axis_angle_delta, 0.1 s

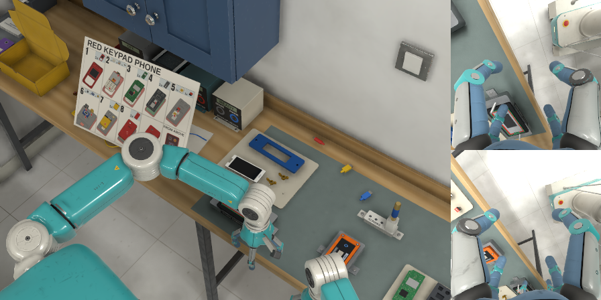R 444 -228 141, 0 0 -100, -43 90 0, 99, tips 0 -56 123, 56 0 123, 0 56 123, -56 0 123. L 489 14 85, 0 0 -100, -86 -51 0, 90, tips 0 52 123, 51 0 123, 0 -51 123, -51 0 123. Base. Camera -40 -521 1426, 40 48 -78, 73 -68 -4

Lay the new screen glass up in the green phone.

right position: 0.0 0.0 0.0; gripper: 9.8; thumb: 0.0 0.0 0.0; index: 0.0 0.0 -0.1; middle: 0.0 0.0 -0.1; ring: 0.0 0.0 -0.1
left position: 0.0 0.0 0.0; gripper: 9.0; thumb: 0.0 0.0 0.0; index: 0.1 0.0 0.0; middle: 0.0 -0.1 0.0; ring: -0.1 0.0 0.0
base: 1.6 0.0 1.3
